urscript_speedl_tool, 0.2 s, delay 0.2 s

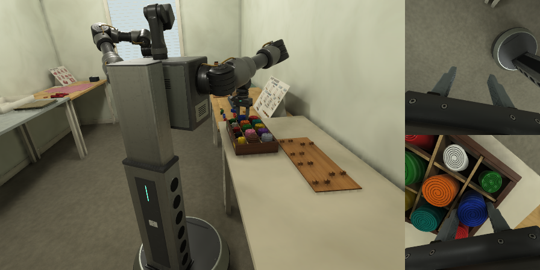R 214 484 1326, -1 100 -1, -73 0 68, 53. L -340 279 1495, 0 100 0, 28 0 -96, 62. Base. Camera 571, -3 41 91, 100 7 0

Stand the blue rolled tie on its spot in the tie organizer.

speedl(in_tool([0.001, 0.000, 0.005, 0.01, 0.01, 0.00]), a=5) # right
rq_move(98) # right
speedl(in_tool([0.000, 0.000, 0.000, 0.00, 0.00, 0.00]), a=5) # left
rq_move(112) # left
set_base([0.000, 0.000, 0.00])
